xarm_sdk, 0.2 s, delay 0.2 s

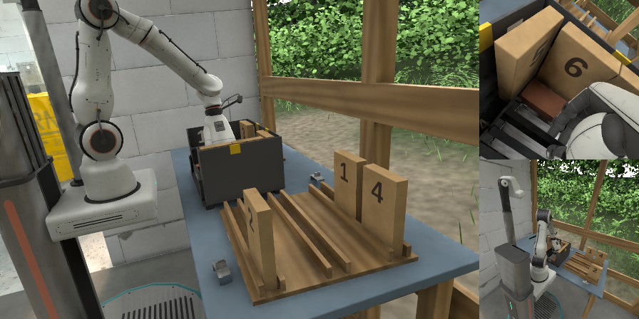R 462 108 99, 1 34 -94, 1 -94 -34, 8, tips 22 52 176, 34 81 178, 8 81 178, -15 61 79, -31 60 72. Base. Camera 264 -945 475, 22 92 -32, 96 -26 -11
arm.set_servo_cartesian([462.0, 107.8, 99.1, -160.3, -0.6, 0.5])
arm.set_gripper_position(48)
arm.move_thumb(21.8, 51.8, 175.7)
arm.move_index(33.7, 80.9, 177.9)
arm.move_middle(8.4, 80.7, 177.7)
arm.move_ring(-14.8, 61.2, 79.5)
arm.move_little(-31.4, 59.6, 72.3)
base.move(0.0, 0.0, 0.0)

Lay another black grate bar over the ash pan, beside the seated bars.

arm.set_servo_cartesian([461.4, 105.8, 88.0, -160.4, -1.8, 1.2])
arm.set_gripper_position(0)
arm.move_thumb(25.0, 83.2, 162.8)
arm.move_index(30.5, 64.7, 170.9)
arm.move_middle(8.0, 64.9, 170.1)
arm.move_ring(-15.1, 61.7, 79.0)
arm.move_little(-30.7, 59.5, 72.3)
